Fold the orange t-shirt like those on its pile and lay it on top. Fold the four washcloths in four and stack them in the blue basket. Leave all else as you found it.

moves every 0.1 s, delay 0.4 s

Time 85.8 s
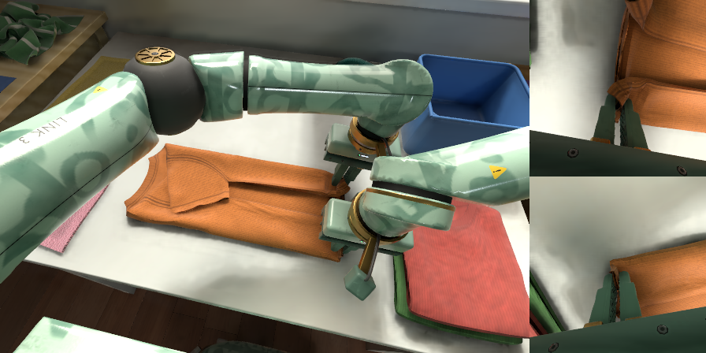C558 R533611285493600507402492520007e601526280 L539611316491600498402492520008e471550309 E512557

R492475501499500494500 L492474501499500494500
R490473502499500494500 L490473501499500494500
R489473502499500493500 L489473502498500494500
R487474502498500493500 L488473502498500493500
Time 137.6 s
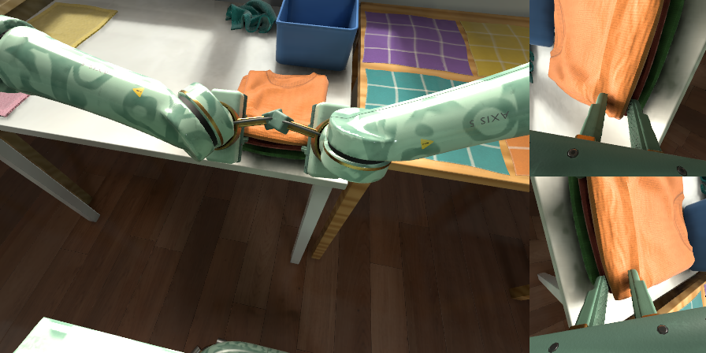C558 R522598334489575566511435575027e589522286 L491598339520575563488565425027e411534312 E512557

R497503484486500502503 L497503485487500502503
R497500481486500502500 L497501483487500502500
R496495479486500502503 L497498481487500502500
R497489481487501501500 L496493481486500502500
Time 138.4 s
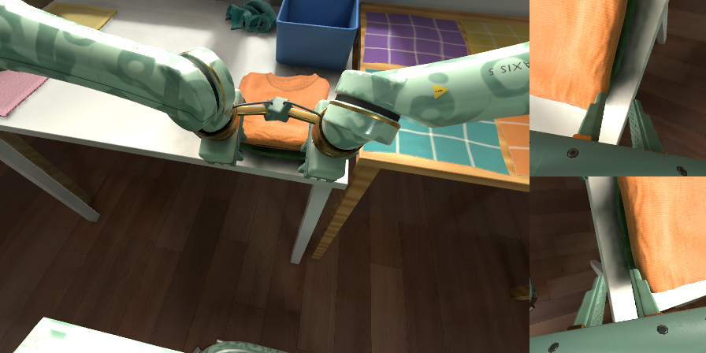C558 R519598321484593532515470594031e592520284 L489599327515594531486533407030e410528311 E512557

R525482492494501496504 L480481500495500503504
R530481492494501496500 L476479500495500503500
R534480493495501496500 L474478501495500503500
R535481494495501497500 L473479501495500503500
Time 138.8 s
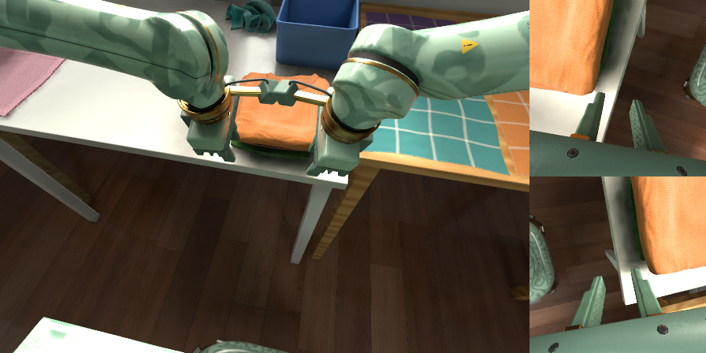C558 R523592317487597522514479597034e593516282 L486593324512597520485522403033e409524310 E512557

R534482496495501497500 L474480501496500503503
R533483497496501497500e515487481 L475482501497500502500
R529485497497500498503 L478484500497500502500
R517491498 L487490500
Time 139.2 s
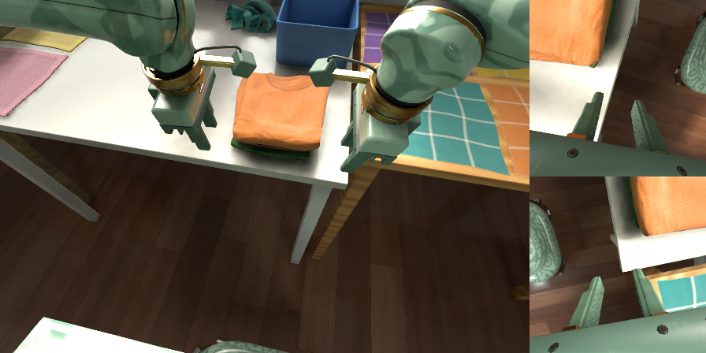C558 R536584314492599515515486598038e601510276 L475585325508599513485514402037e401520305 E512557

hold
hold
hold
hold
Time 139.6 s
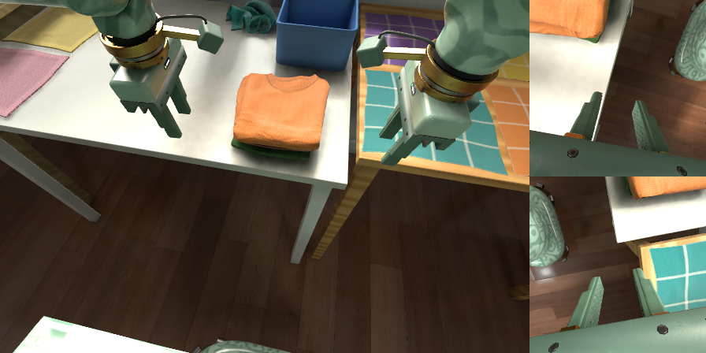C558 R549578313495599510515491599041e608507268 L466578326505600508485509402040e394517300 E512557

L500499499
hold
hold
hold
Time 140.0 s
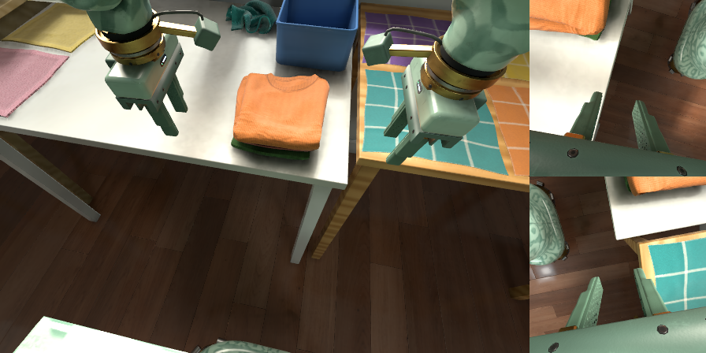C558 R549578313495599509515491599041e609506267 L465578326505600508485509402040e393517299 E512557

B500503500
B501508500
R499499500500500499500 B502514500
R499500500 B503519500
B504524500
B504530500
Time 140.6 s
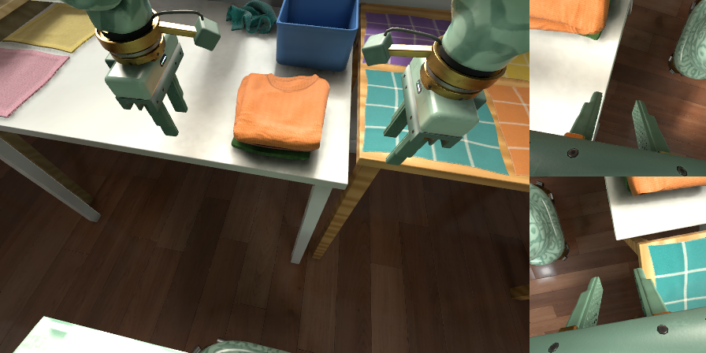C558 R549578313495599509515491599041e609506267 L465578326505600508485509402040e393517299 E512557

B505536500
B506540500
B507545500
B507550500
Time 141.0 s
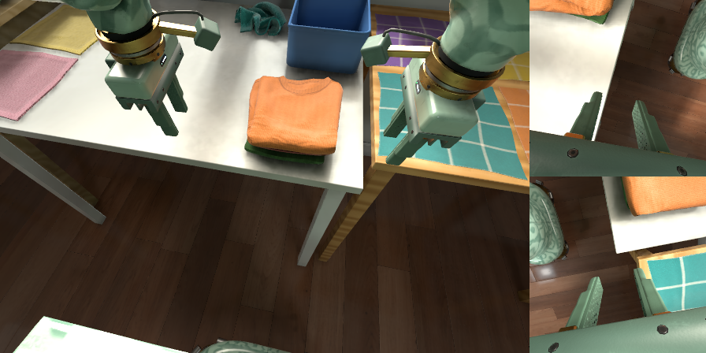C558 R549578313496599509515491599041e609506267 L465578326505600508485509402040e395517299 E512557

B507554500
B508558500
B509560500
B509565500
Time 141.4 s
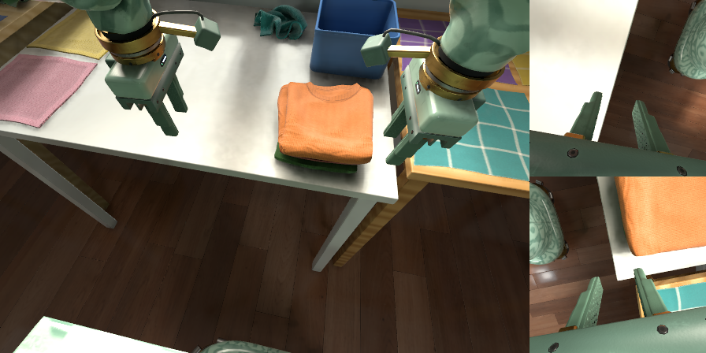C558 R549578313496599509515491599041e611506267 L465578326505600508485509402040e396517298 E512557

B509568500
B510569501
R500499499 B510571500
B510572500
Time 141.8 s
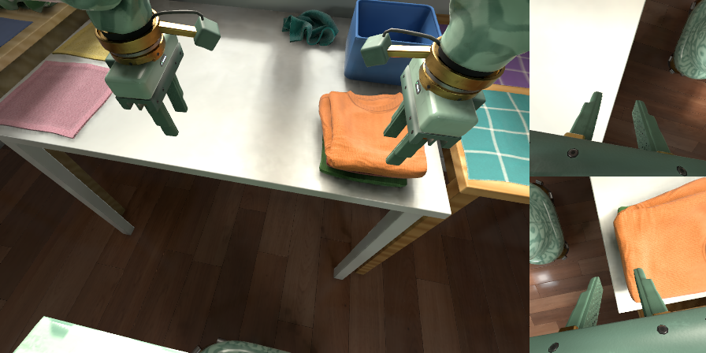C558 R549578313496599509515491599041e611506266 L465578326505600508485509402040e396517298 E512557

B511575500
B511575500
B511575500
B510573500
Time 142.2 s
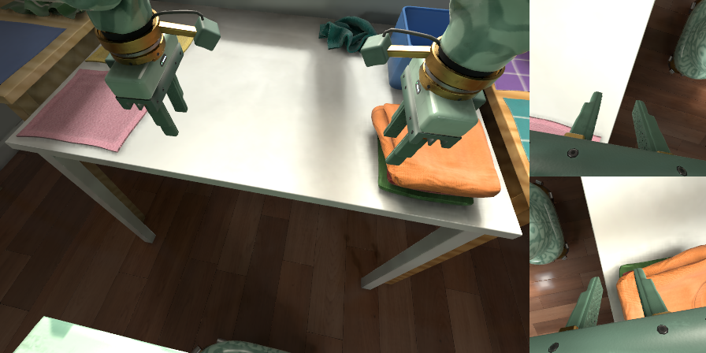C558 R549578313496599509515491599041e612506266 L465578326505600508485509402040e397517298 E512557

B510573500
B510574500
B510572501
B510569501
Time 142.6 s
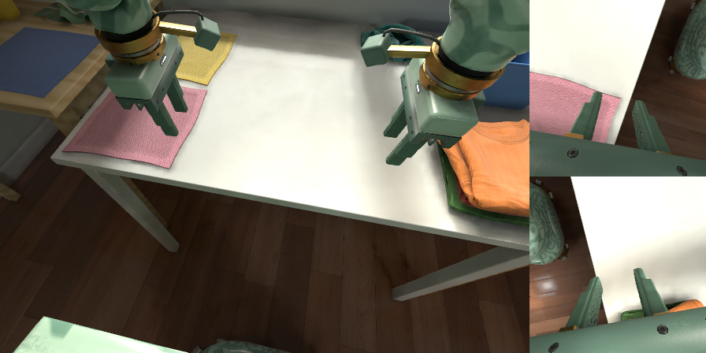C558 R549578313496600509515491599041e612506266 L465578326505600508485509402040e397517298 E512557

B510567500
B509564500
B508561500
B508557500
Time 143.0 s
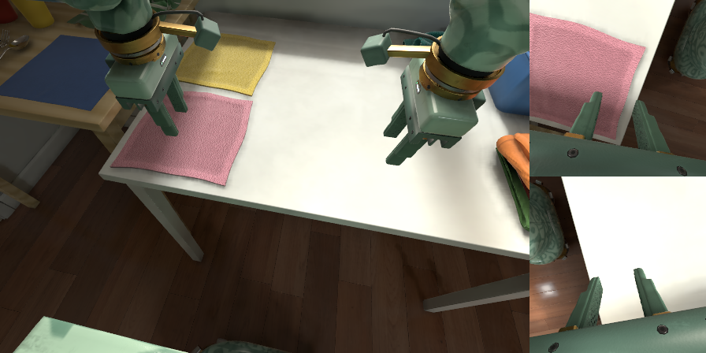C558 R549578313496599509515491599041e612506266 L465578326505600508485509402040e397517298 E512557

B508553500
B507549500
B506545500
B506539500
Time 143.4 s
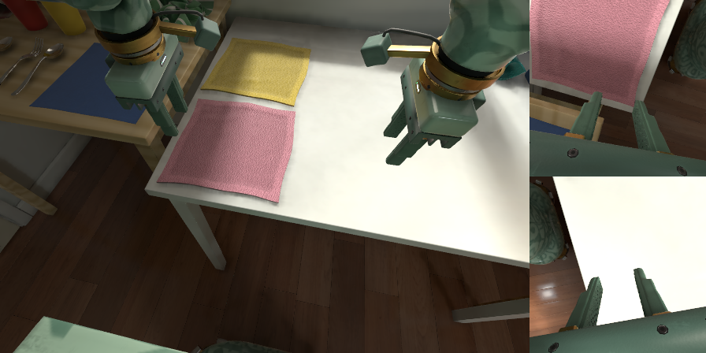C558 R549578313496600509515491599041e612506266 L465578326505600508485509402040e397517298 E512557

B505535500
B504531500
B503525500
B503519500
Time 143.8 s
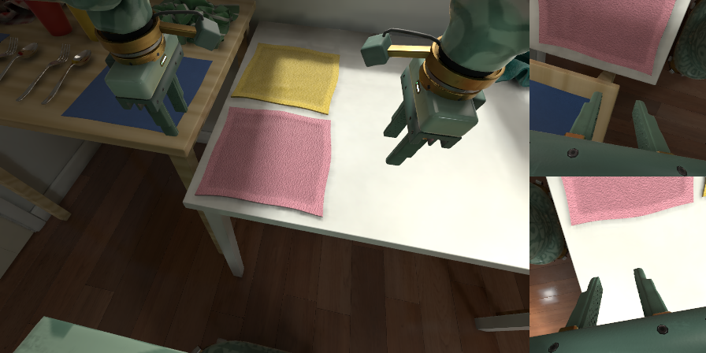C558 R549578313496600509515491599041e611506267 L465578326505600508485509402040e396517298 E512557

B502513500
B501507500
hold
hold
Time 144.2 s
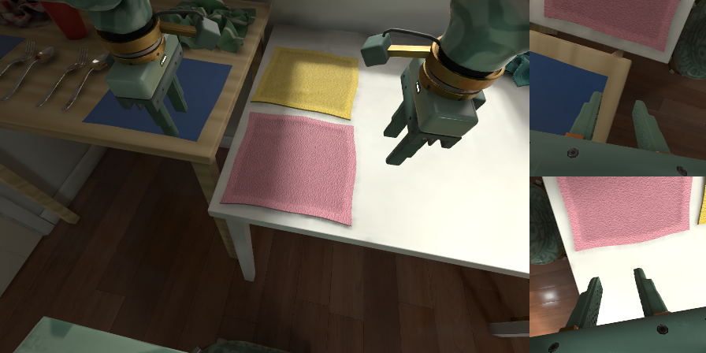C558 R549578313496599509515491599041e610506267 L465578326505600508485509402040e395517299 E512557

hold
hold
hold
R498501508499500500500 L512500505499500500500
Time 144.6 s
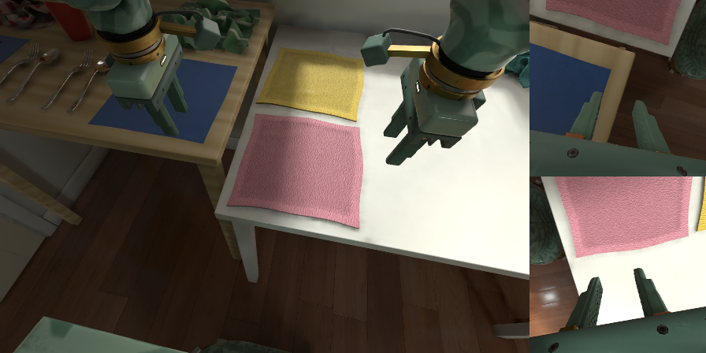C558 R549578313496599509515491599041e608506267 L465578326505600508485509402040e394517299 E512557

R497502518498501500497 L524500512498501501500
R497505526497501499500 L532503518498501501500
R497506528497501499500 L535504520498501501500
R496508529497501499500 L537506521497501501500
R497511530497502499500 L537508523497501501497
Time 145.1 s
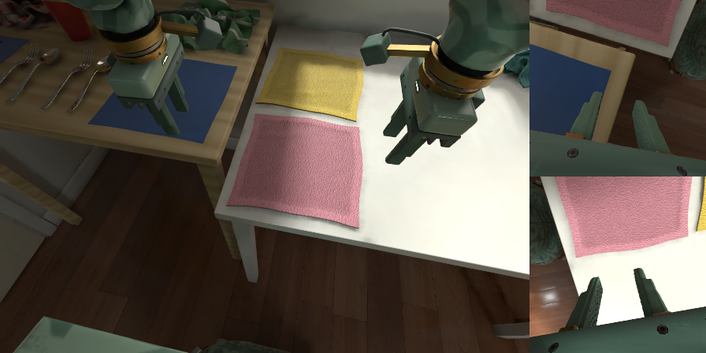C558 R549578314496600509515492599041e608506269 L467578327505600508485508402040e395517301 E512557

R497514532496502499500 L535512525497501501500
R498516531496502499500 L531514526497501501500
R499517529496502500500 L526516526497501501500
R501518527497501500500 L522517526497501501500
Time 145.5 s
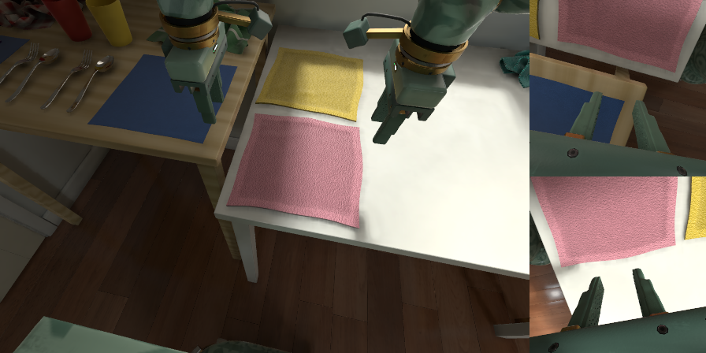C558 R547581326498600504516497599038e600509276 L481580335503600503483504402040e412516309 E512557

R502519524499501499500 L515518525498501501500
R502521522 L509520524499501501500
R503522519 L506524523
R503523516 L504527521
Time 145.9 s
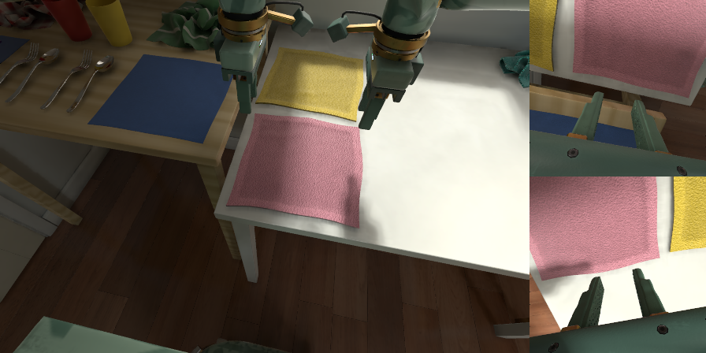C558 R547588339498600496519504598038e589516284 L495586346500600497481497402037e430522315 E512557

R503521513 L502526517
R503517509 L501522514
R502510505 L500513508
R501503501500500500500
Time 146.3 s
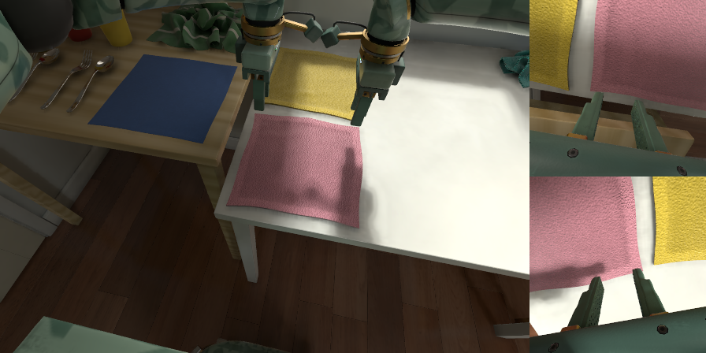C558 R548597349499600495520505598038e580524289 L500595356499600494480494402037e443530317 E512557

hold
hold
hold
hold
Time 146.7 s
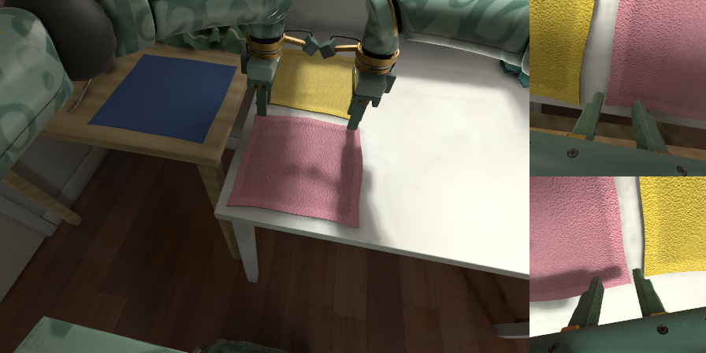C558 R549604353499600495520505598038e576531291 L501604362499600494480494402037e448537317 E512557

R500504500 L500504500
R500509499 L500509500
R500513499 L500514499
R500513499 L500514499
R499513498 L500513500
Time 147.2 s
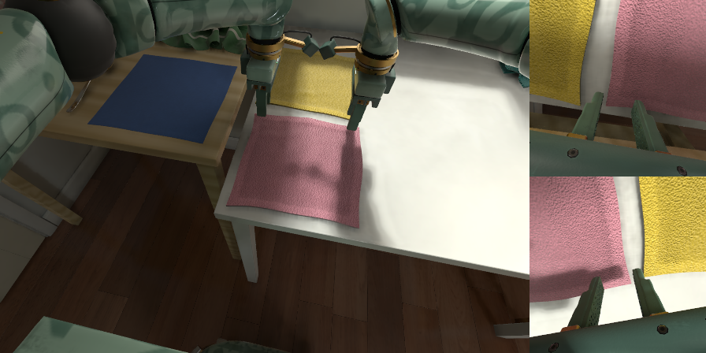C558 R549604353499600495520505598038e576532291 L501604362499600495480495402037e448538317 E512557

R499510498 L500511500e503504499
R499506499 L500506499
hold
hold
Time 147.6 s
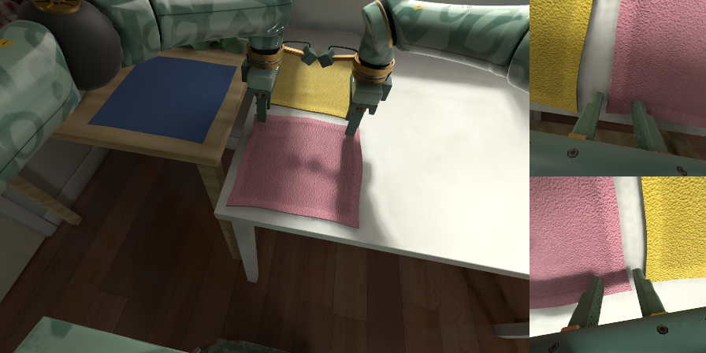C558 R549609353499600495520505598038e575534291 L501609362499600495480495402037e449541317 E512557

hold
hold
R500501499500500500492 L500501500500500500494
R500501498 L500501499
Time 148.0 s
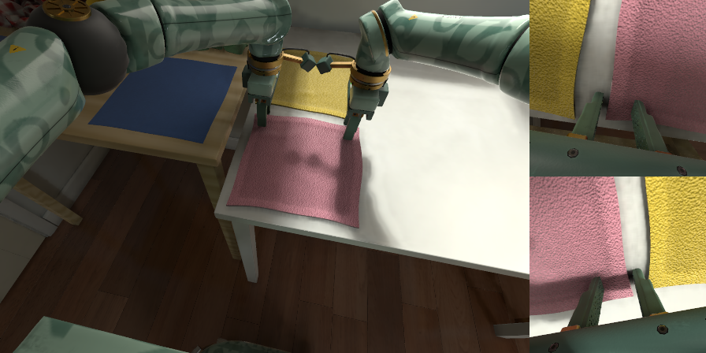C558 R549612353499600495520505598038e575536292 L501612362499600495480495402037e450542317 E512557

R500501498501500500494 L499501497500500500491
R499501497 L499501497
R499502496500500500494 L499501497500500500493
R499501496 L499501496
R500502496500500500494 L499501496500500500495
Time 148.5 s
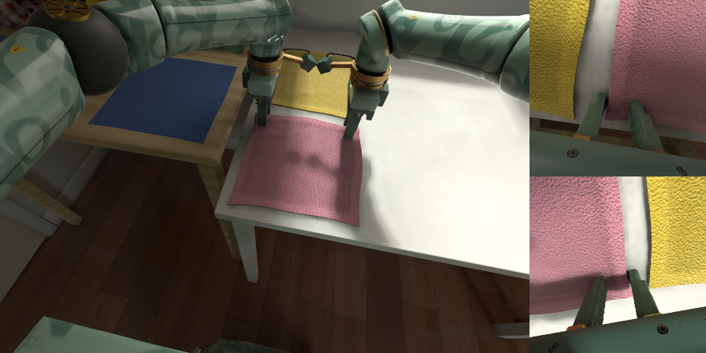C558 R549612353499600494520506598029e575536292 L501612362499600495480495402031e450542317 E512557

R500502496 L499501496
R500502496500500500494 L499501497500500500494
R499501496500500500494 L499501497500500500494
R499502496 L499501497
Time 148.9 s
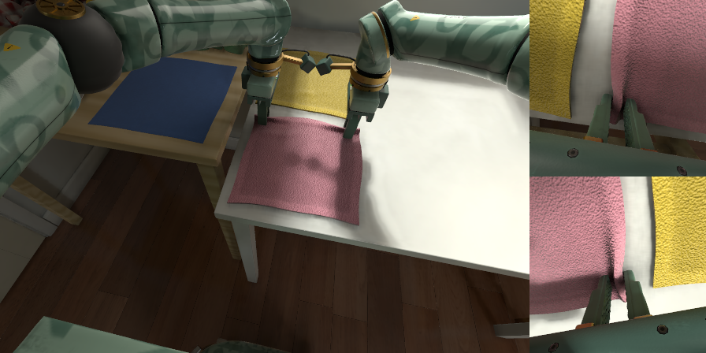C558 R548612351499600495520505598018e577535291 L501612361499600495480495402017e448541317 E512557

R500502496 L499501496
R500501496 L499501496
R500501497 L499501497500500500490
hold
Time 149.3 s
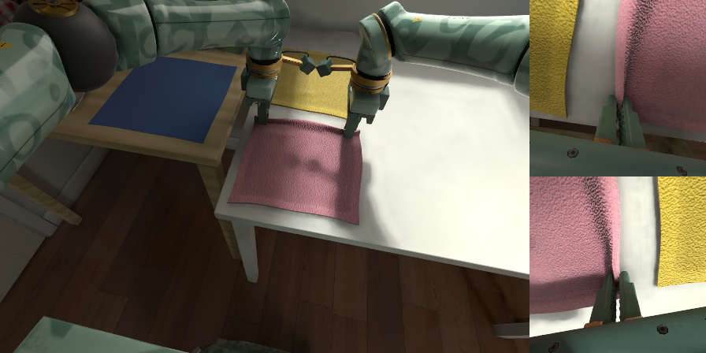C558 R548612350499600495520505598006e578534291 L501612360499600495480495402006e447541317 E512557

hold
hold
R500502499499500500490
R500498498500500500500 L499498499501500500500
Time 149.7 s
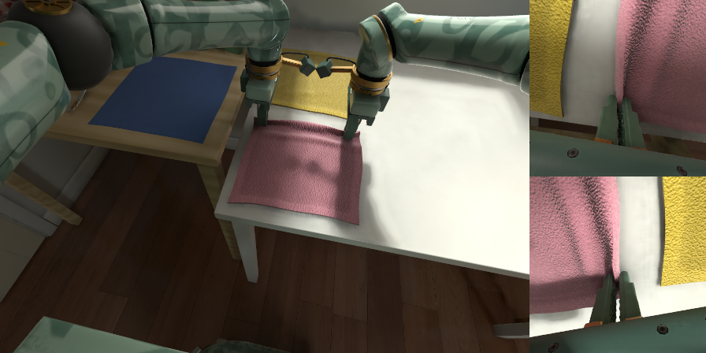C558 R548612349499600495520505598006e579534291 L500612359499600495480495402005e446540317 E512557

R500493496502500499500 L499492498502500500500
R499487495504500499500 L499486496504500499500
R499483493505500499500 L499482493505500499500
R499481492506500499500 L498481491505500499500
R498481490506500499500 L498481491505500499500
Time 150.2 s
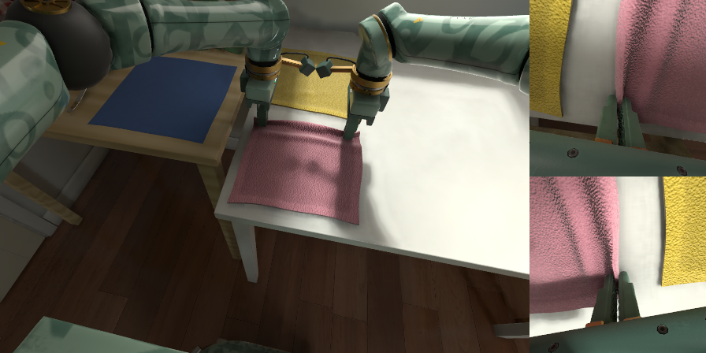C558 R548611349499600495520505598004e579534290 L500612358499600495480495402005e445540317 E512557

R497481488506500499500 L497481489506500499500
R497481485507500498500 L497482485507500499500e482479497
R497482482508500498500 L496482482508500498500e480478496
R496483478508500498500 L495482479509500498500e481482496
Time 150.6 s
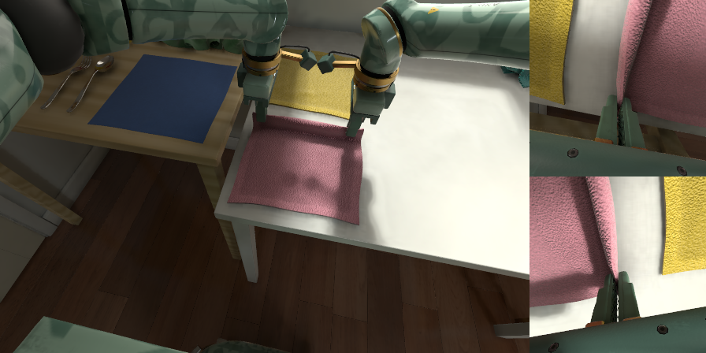C558 R548605346500600502520498598004e585527288 L500605356500600502480502402005e439535317 E512557

R496486477509500498500 L495485477509500498500
R495489476510500498500 L495488476509500498500
R495491474510500498500 L495491474510500499500
R495493473510500498500e506483490 L495493473511500499500
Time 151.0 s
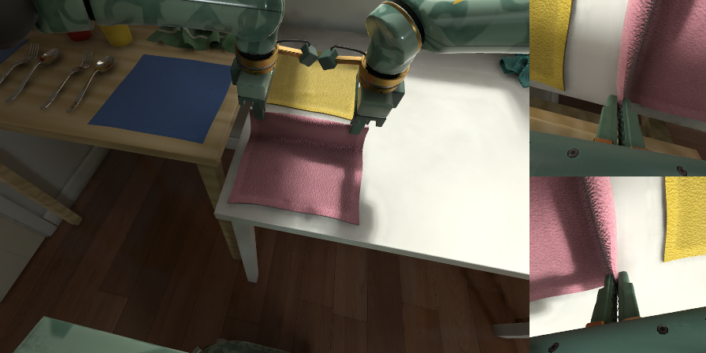C558 R546597340503599513520487597004e592519284 L499598350503599512480513403004e431527316 E512557

R495497473510500498500e502486493 L495497473511500498500
R495501474510500497500e499492497 L495500473510500498500
R496505475510500497500e497497500 L494505474510500498500
R496508476510500498500e493499503 L495507475511500498500
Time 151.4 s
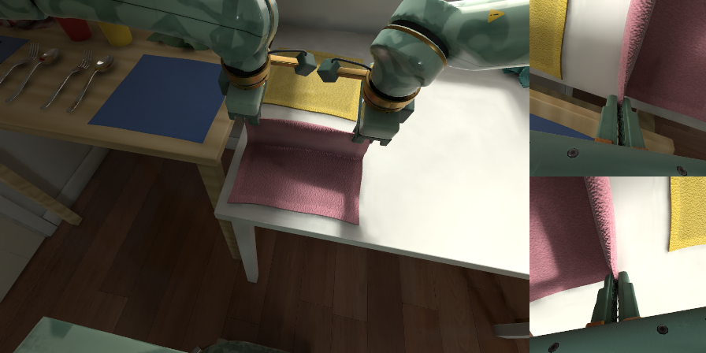C558 R544592329506595529519470594004e597510278 L496592338506596528481529406004e423519313 E512557

R496510477509500498500 L495510477510500498500
R496511480509500498500 L496512480509500499500
R496512482508500498500 L497513482509500499500
R497514484507500498500 L497514484508499499500
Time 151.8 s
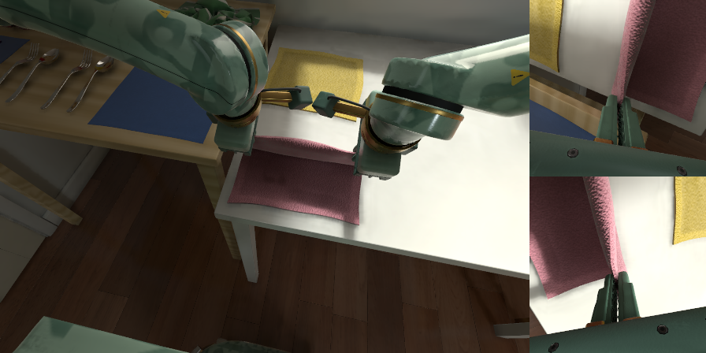C558 R542593319509591542518458589004e597508277 L494592328509591541482542411004e421518313 E512557

R498516487507500498500 L497515486507500499500
R498516489506500499500 L498516488506500499500
R497515490506500499500e471501512 L498516490506500499500
R498514491505500499500e445481509 L498515492505500499500
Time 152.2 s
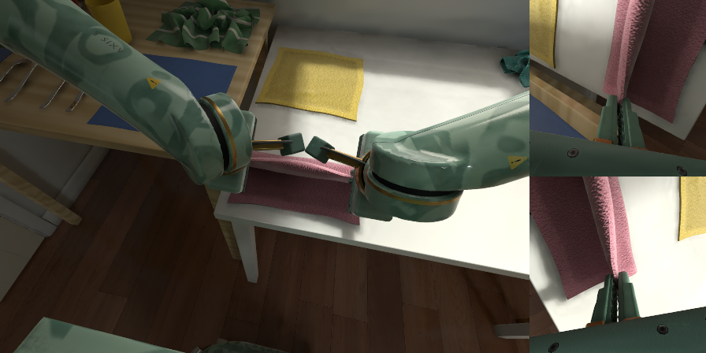C558 R540597310511584553517446582004e592508280 L492597319511584553483554418004e425519314 E512557

R499511494504500499500e443474506 L498511494504500499500
Re468487500
hold
hold
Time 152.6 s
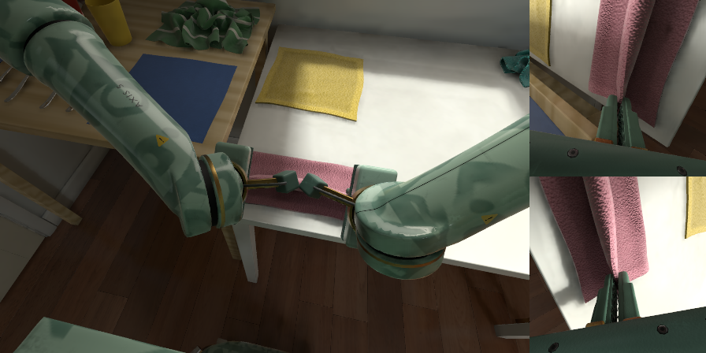C558 R539604305512579560516438577004e583512285 L491604314512579560484562423004e432525316 E512557

R500499499
hold
hold
R501498500500500500516 L500499500500500500516
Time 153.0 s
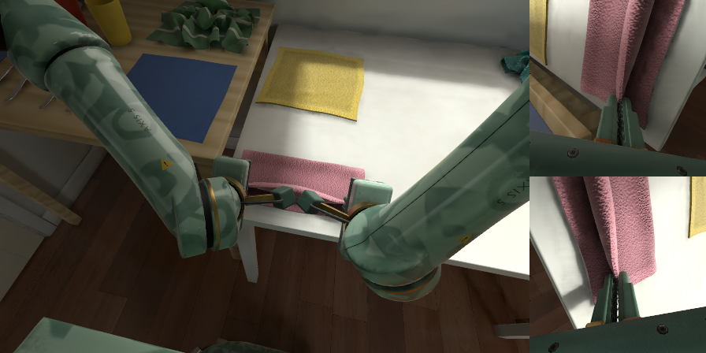C558 R539607304513577563515436575004e569505286 L491607312513577563485564425004e434528316 E512557

R500498499 L500498499
R500499498497500500500 L499499498497500501500
R499501496493500501500 L499501497493500501500
R498502495490500502500 L499502496490500502500
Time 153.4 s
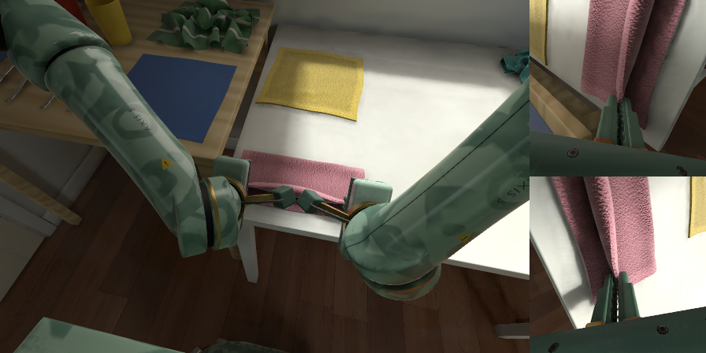C558 R539607304513577563515436575004e569505286 L491607312513577563485564425004e434528317 E512557

R499503494488500503500 L499503494488500502500
R499503494487501503500 L499503493487500503500
R499503493486501503500 L498503492486500503500
R498502492485500503500 L498503491485500503500
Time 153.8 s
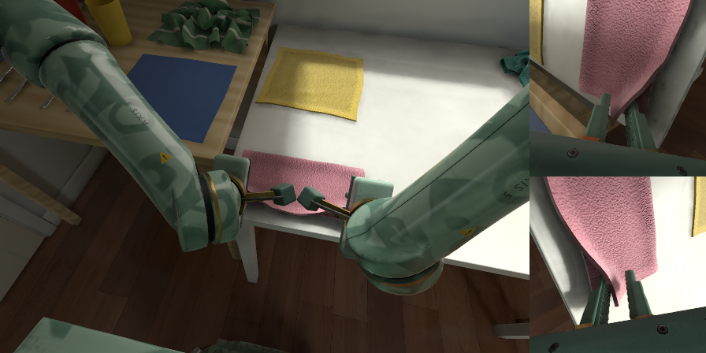C558 R539607303512581558516441579020e573504285 L491607312512581558484559421020e431527316 E512557

R498502491485500503500 L498502491484500503500
R498502490484500503500e521507496 L498502490484500503500
R497502488484500504500e523515497 L498502489484500503500
R497502485484500504500e520517498 L497502485484500503500
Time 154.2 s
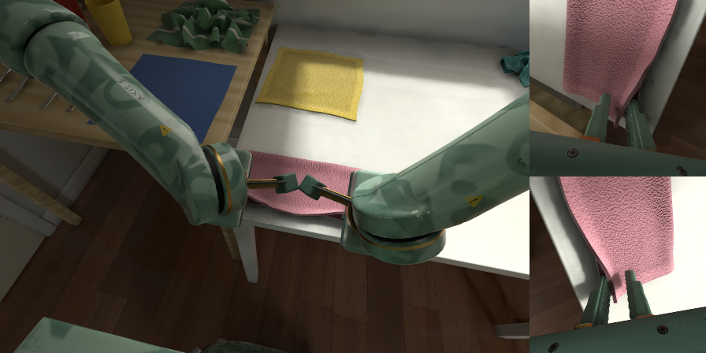C558 R538608301509590543518456588020e579504283 L490608309509590543482544412020e428526316 E512557

R496501482484500503503e515514499 L496501482484500503503
R496499483487500503500e510507498 L497499483487499503500
R497495486490500502507 L498494485490500502510
R499485490494500501500 L498485490494500501500
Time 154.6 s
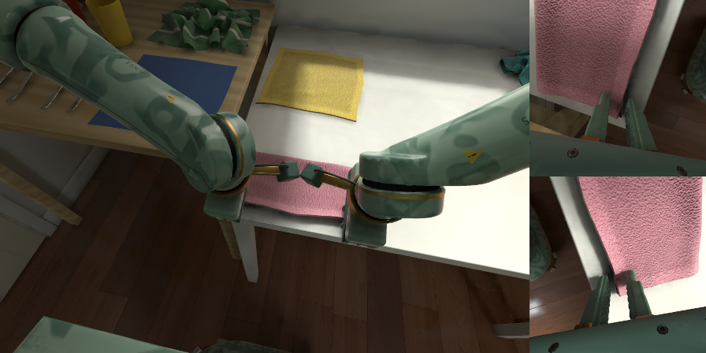C558 R537610297505598521520478596020e588507282 L490610306504598521480522404020e425526315 E512557

R499475495498500501506 L498475496498500500505
R499468498500500500500 L500468498
R500469498 L500468498500500500500
R500480499 L500480499
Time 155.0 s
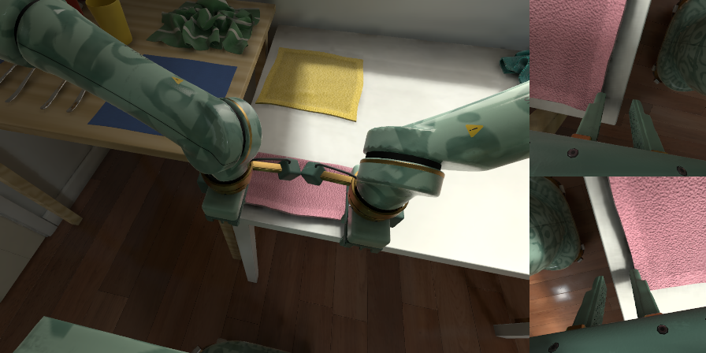C558 R536609291501600502520498598030e592511281 L488609299500600502480502402031e424526315 E512557

R500493500 L500493500
hold
hold
R496498502500496500500 L496498501
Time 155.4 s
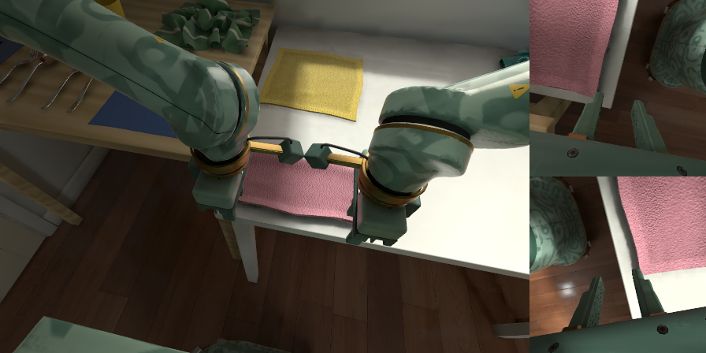C558 R536597289500600500520500598036e595503276 L488597298500600500480500402036e421517313 E512557

R491497506500492500500 L492496503
R488497508500490500500 L489494505
R488497509499489500500 L488494506
R488497510499487500500 L487493506
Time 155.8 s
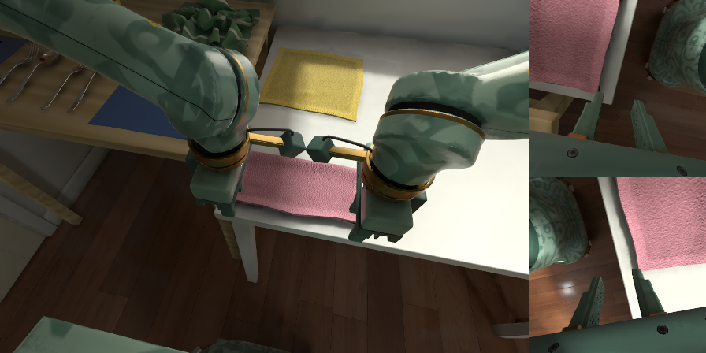C558 R536596289500600500520500598036e595502275 L488596298500600500480500402036e421516312 E512557

R486497510500486500500 L485493507
R484497511500485500500 L484492508
R483497512499485500503 L483492508
R483498512499484500500 L482492508
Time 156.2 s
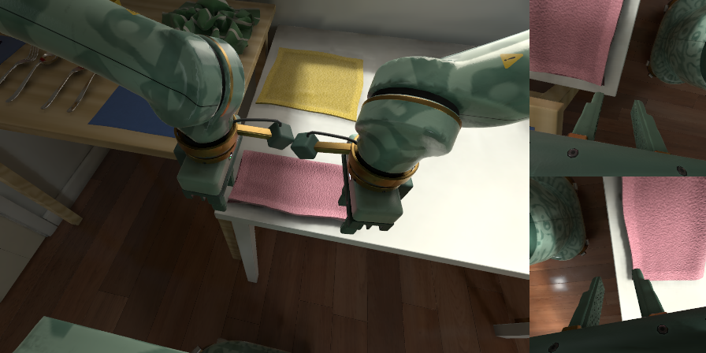C558 R532595292500600499506501600036e591502278 L484594300500600500480500402036e416515310 E512557

R483499512499483500500 L482492508
R482499513500482501500 L481491509
R481499513500482501500 L481491509
R481499513499482500500 L480491509499500500500
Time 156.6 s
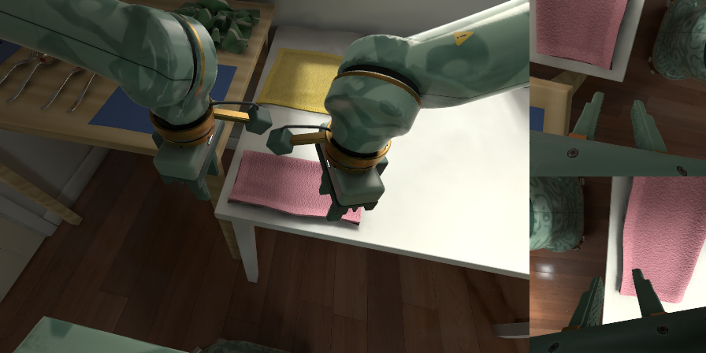C558 R525593297501600498485502599039e585503281 L477590303500600500480500402036e408515307 E512557

R481499513499481500500 L480491509
R481500513500481500500 L480491509
R481501513500481499500 L480491509
R481503512500481499500 L480492509
